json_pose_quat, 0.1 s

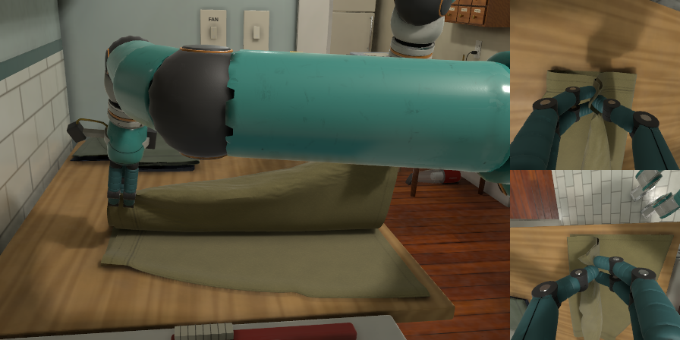R 358 29 180, 19 -16 -97, -79 57 -25, 0, tips 0 -4 141, 12 6 144, -12 7 145. L 640 351 97, 34 -6 -94, 76 -56 32, 0, tips 0 5 141, 12 -7 144, -12 -7 144. Base. Camera -53 731 412, 68 -66 -33, -69 -72 2
{"right": {"position": [0.358, 0.029, 0.180], "rotation": [0.050, -0.451, 0.883, -0.115], "gripper": 0.000, "thumb": [0.000, -0.004, 0.141], "index": [0.012, 0.006, 0.144], "middle": [-0.012, 0.007, 0.145]}, "left": {"position": [0.640, 0.351, 0.097], "rotation": [0.110, 0.872, 0.456, 0.141], "gripper": 0.000, "thumb": [0.000, 0.005, 0.141], "index": [0.012, -0.007, 0.144], "middle": [-0.012, -0.007, 0.144]}, "base": [0.000, 0.000, 0.000]}

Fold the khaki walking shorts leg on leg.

{"right": {"position": [0.343, 0.040, 0.164], "rotation": [0.045, -0.449, 0.884, -0.121], "thumb": [0.000, 0.016, 0.128], "index": [0.012, -0.014, 0.134], "middle": [-0.012, -0.013, 0.134]}, "left": {"position": [0.636, 0.355, 0.091], "rotation": [0.139, 0.867, 0.455, 0.146], "thumb": [0.000, -0.016, 0.128], "index": [0.012, 0.012, 0.134], "middle": [-0.012, 0.011, 0.135]}}
